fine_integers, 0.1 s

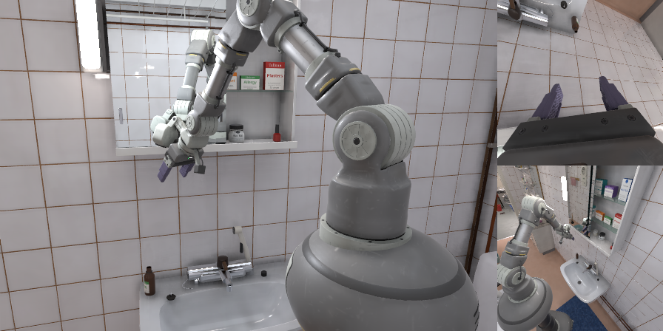R 628 -156 499, 62 -16 -77, 25 97 0, 70. Camera -65 647 784, 46 -86 -24, -88 -47 2
62811,-15629,49852,3110,24258,-1095,7010

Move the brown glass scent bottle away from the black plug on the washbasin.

62798,-15555,48451,3102,24260,-1098,7010
